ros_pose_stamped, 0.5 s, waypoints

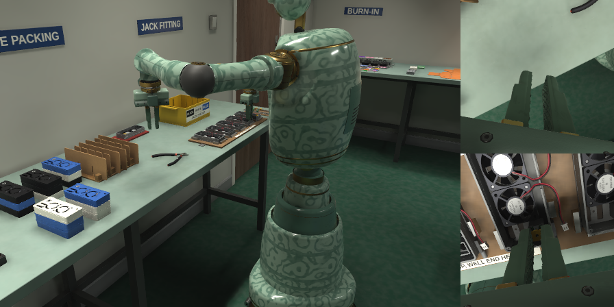R 391 -272 45, 1 -1 -100, -6 -100 1, 10. L 442 410 193, 1 0 -100, -72 -70 -1, 13. Base. Camera -357 1397 607, 42 -82 -38, -89 -46 0
right_pose: {position: {x: 0.3912, y: -0.2717, z: 0.0451}, orientation: {x: 1.000, y: -0.029, z: 0.004, w: 0.003}}
right_gripper: {position: 0.0099}
left_pose: {position: {x: 0.4417, y: 0.4103, z: 0.1931}, orientation: {x: -0.921, y: 0.389, z: -0.003, w: 0.002}}
left_gripper: {position: 0.0135}
base: {forward: 0.0000, left: 0.0000, turn_left: 0.000}

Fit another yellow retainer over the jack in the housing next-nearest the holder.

right_pose: {position: {x: 0.3914, y: -0.2725, z: 0.0426}, orientation: {x: 1.000, y: -0.028, z: 0.003, w: 0.003}}
right_gripper: {position: 0.0004}
left_pose: {position: {x: 0.4415, y: 0.4102, z: 0.1933}, orientation: {x: -0.921, y: 0.389, z: -0.003, w: 0.002}}
base: {forward: 0.0001, left: 0.0001, turn_left: 0.000}
